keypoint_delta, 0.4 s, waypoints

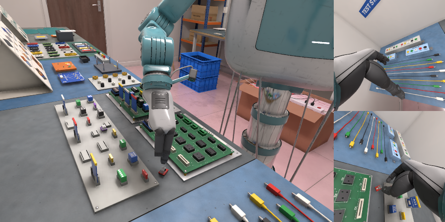R 9 301 371, 2 100 -2, 5 -2 -100, 8, tips 15 30 124, 15 63 125, 6 44 74. L 304 49 205, 0 100 0, 40 0 92, 96, tips 15 12 123, 21 -106 124, 4 -106 125. Base. Camera 356, 3 47 88, 100 -5 0

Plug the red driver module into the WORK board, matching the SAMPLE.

R501512500511501502483501498t500500500i500500500m500500500 L500500500 B500500500
